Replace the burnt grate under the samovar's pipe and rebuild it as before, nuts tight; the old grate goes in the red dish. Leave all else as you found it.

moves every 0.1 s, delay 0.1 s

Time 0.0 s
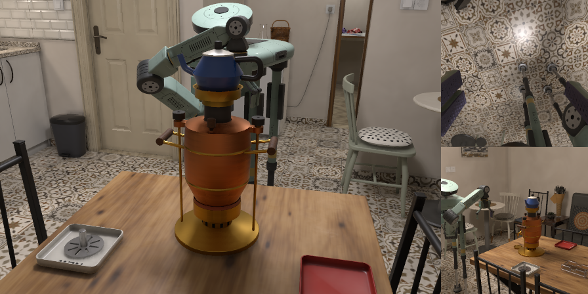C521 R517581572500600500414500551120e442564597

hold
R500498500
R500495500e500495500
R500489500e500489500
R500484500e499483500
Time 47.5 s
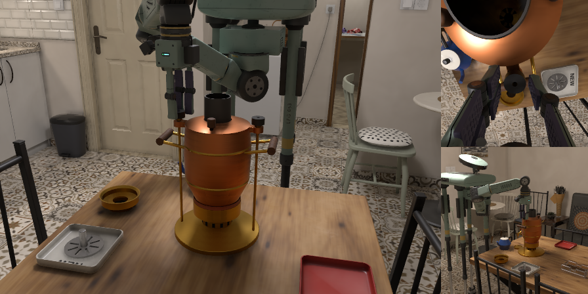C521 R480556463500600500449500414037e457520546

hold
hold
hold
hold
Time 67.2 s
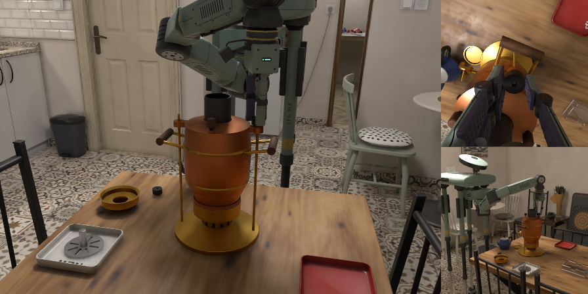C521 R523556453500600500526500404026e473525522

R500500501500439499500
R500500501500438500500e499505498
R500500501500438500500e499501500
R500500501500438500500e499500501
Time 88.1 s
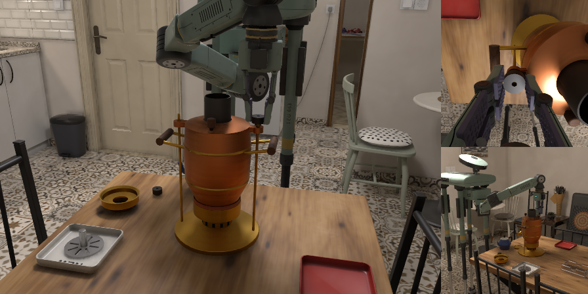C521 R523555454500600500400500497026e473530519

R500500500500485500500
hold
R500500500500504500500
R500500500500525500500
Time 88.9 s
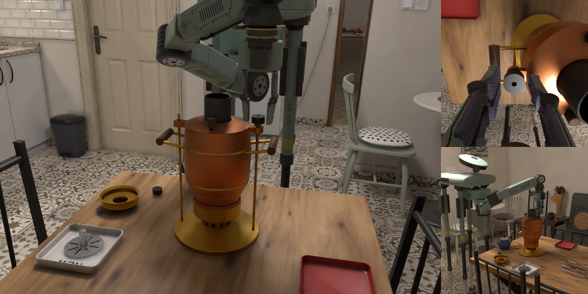C521 R523555454500600500409500541037e473527521

R500500500500562500500e503482510
R500500500500561500500
R500500500500562500500e501493504
R500500500500562500500e499502499
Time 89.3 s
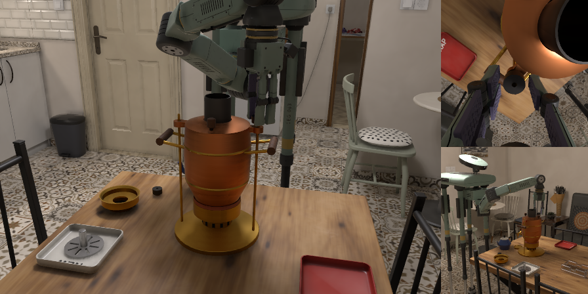C521 R523555454500600500464500593037e474521524

R500500500500561500500e499503499
R500500500500561500500e500500500
R500500500500561500500e500500500
R500500500500561500500e500500500
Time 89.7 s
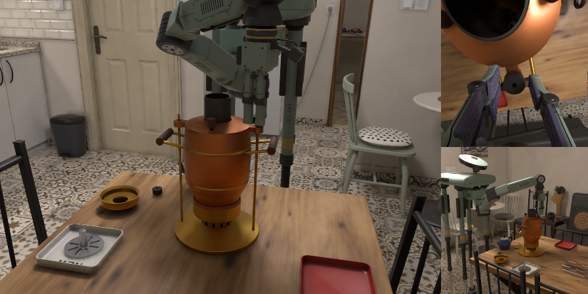C521 R523555454500600500561500580037e474521524

R500501500500562500500e500500500
R500500500500561500500e500499500
R500500500500562500500e500499500
R500500500500561500500e500499500
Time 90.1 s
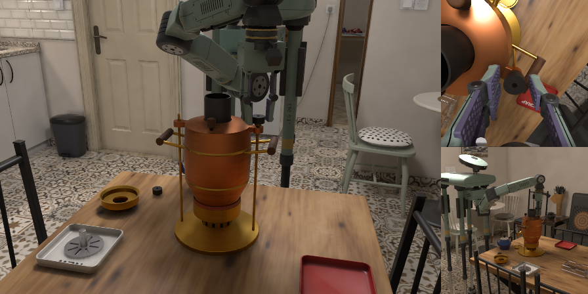C521 R523555454500600500599500513037e474521524

R500500500500562500500e500499500
R500500500500562500500e500503498
R500500500500562500500e501500499
R500501500500562500500e500501499
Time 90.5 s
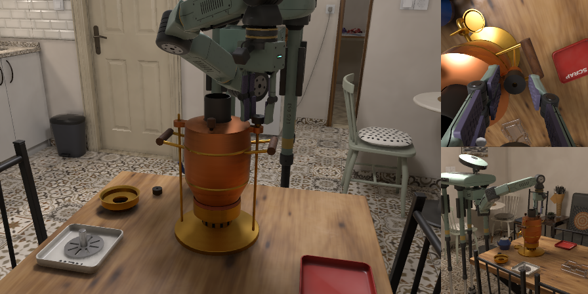C521 R523556454500600500564500423037e474521524

R500500500500561500500e501498500
R500500500501561500500
R499500500500558500500e501497501
R500500500500537500500
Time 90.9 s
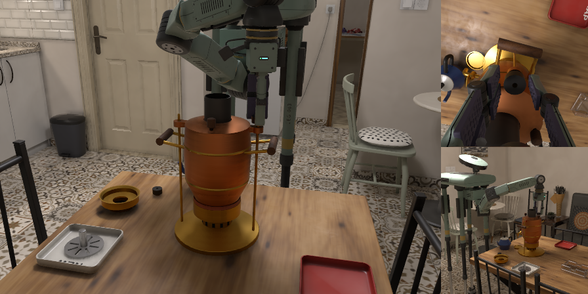C521 R523556454500600500481500402037e474520525

hold
R500499500500502500500
hold
R500500500500500500481
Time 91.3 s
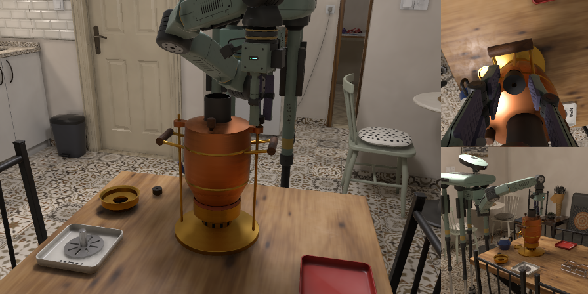C521 R523556454500600500460500408037e474520525

hold
hold
hold
hold
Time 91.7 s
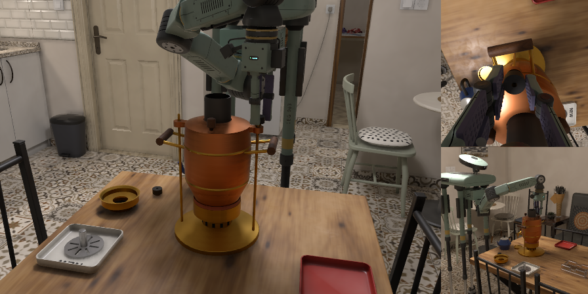C521 R523556453500600500460500408027e474520525

hold
R500499501500496500500
R500499501500475500500
R500499501500452500500
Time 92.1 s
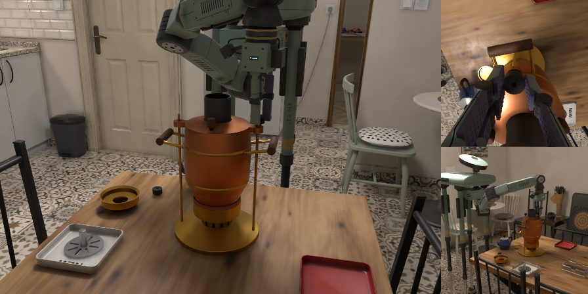C521 R523556453500600500465500406026e474521524

R500499501500440500500e497518489
R500499501500438500500
R500499501500438500500
R500499501500438500500
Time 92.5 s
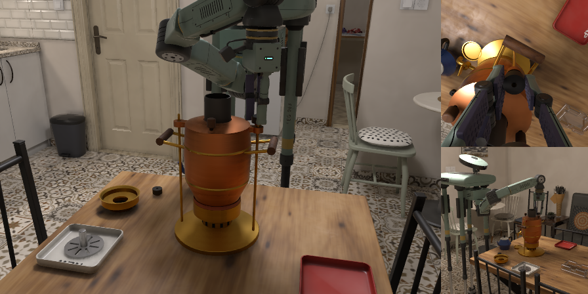C521 R523556453500600500548500412026e473528520

R500499501500439500500e499509496
R500499501500437500500e500502499
R499499501500437500500
R499499501500438500500e500498501
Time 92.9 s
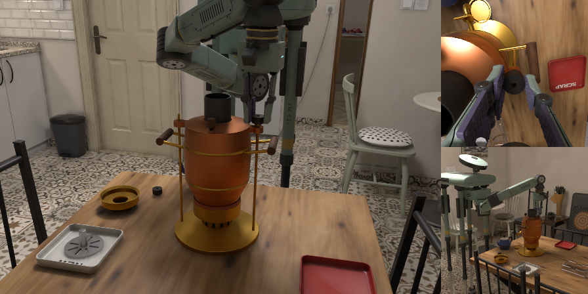C521 R524556453500600500598500483026e473531519

R499499501500439500500
R499499501500439500500e500499500
R499499500500437500500e500499500
R499499500500437500500e500499501
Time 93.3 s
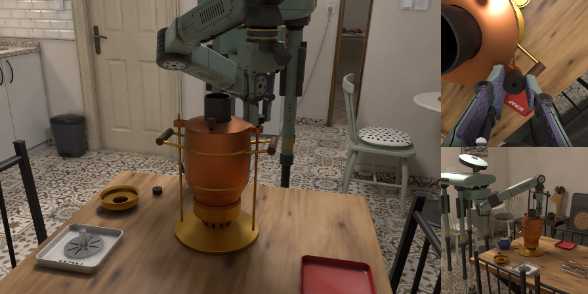C521 R524556453500600500576500565026e473530519

R499499500500437500500e501498500
R499499500500437500500
R499499500500438500500e500498501
R499499500500437500500e500498501
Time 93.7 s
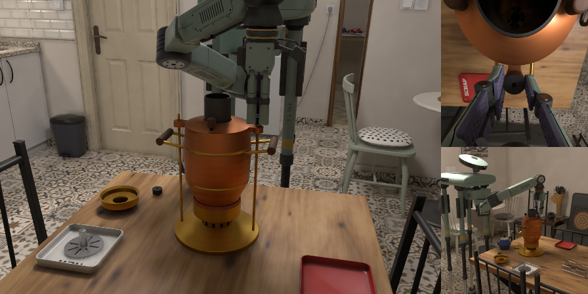C521 R524556454500600500508500600026e473531519

R499499500500439500500e501498500
R499499500500439500500e501498500
R500499500500438500500
R500499500500443500500e501498500
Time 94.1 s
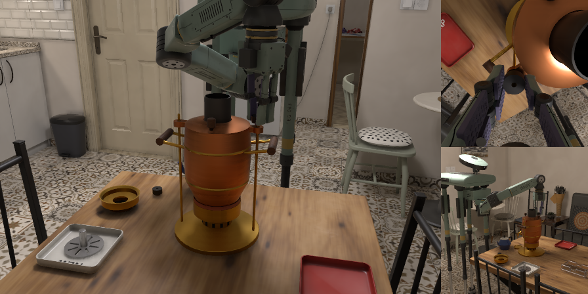C521 R523555454500600500419500558026e473530519

R500499500500463500500
R500497500e501493503
hold
hold
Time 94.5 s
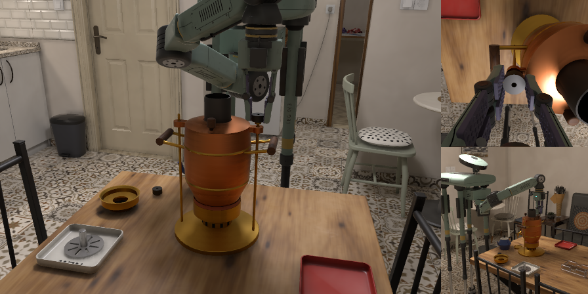C521 R523555454500600500402500518026e473529520

R500500500500500500500
hold
R500498500
R500489501
R502479504500501500500
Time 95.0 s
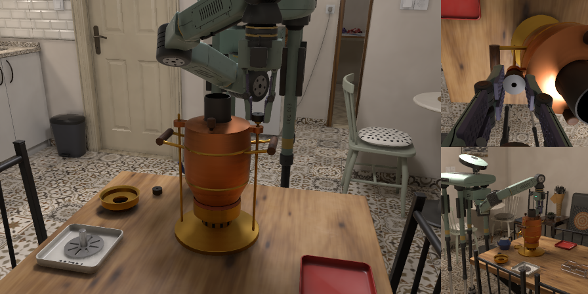C521 R523554453500600500402500519026e473528520

R508480517500508500500
R514487531500515501500
R518493543500521500500
R520495549501524500500
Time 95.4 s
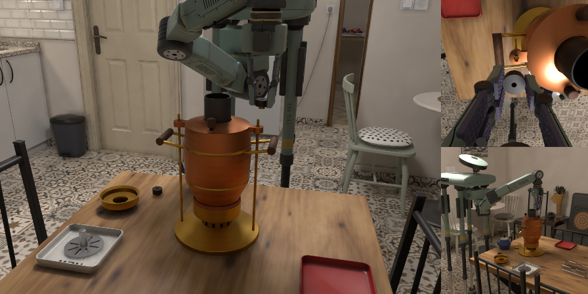C521 R527547463499600499405500533026e472522525

R521498551501525499500
R522501551501525499500
R522509551501525499500e490496517
R521518548501524500500e489503511
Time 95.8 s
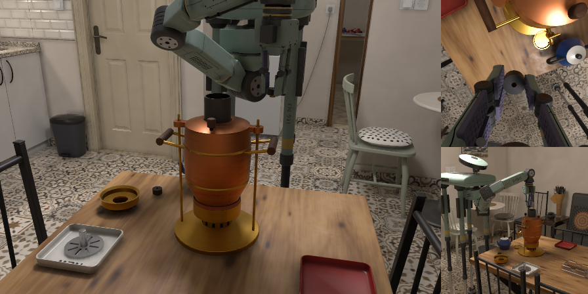C521 R535546481500600499420500560026e468518533

R516532539501520500500e487516500
R512542529501515499500e487519498
R508551519501509499500
R504554510501505499500
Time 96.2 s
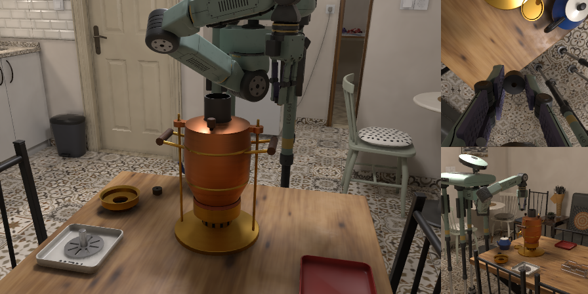C521 R542558498499600499441500581026e463522535

R502556504
R500555501
R500555500
R500555500
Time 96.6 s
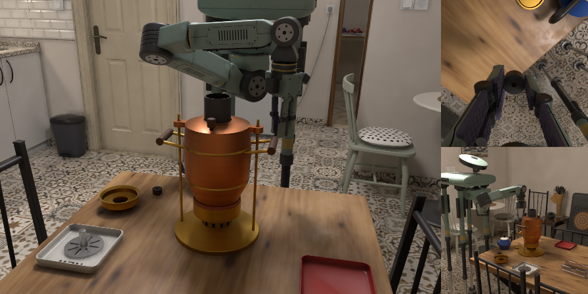C521 R543585501500600500445499583026e459533533

R500554500
R500555500
R500551500
R500545500
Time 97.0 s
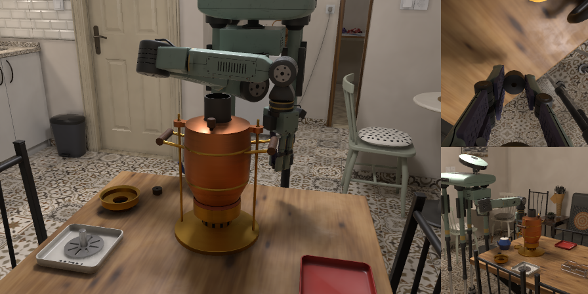C521 R543606501500600501444500583026e457540530

R500532500
R500522500
R500515500
R500511500
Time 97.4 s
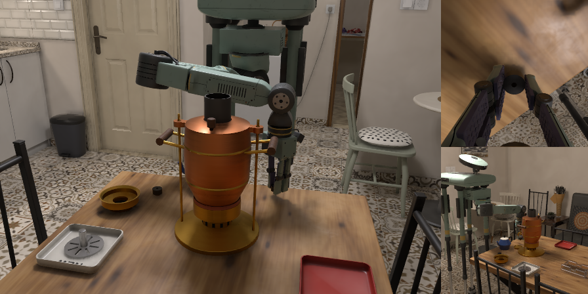C521 R543621501500600500444500583026e457548527

R499506500
R500502500500500500511
R500500500
hold
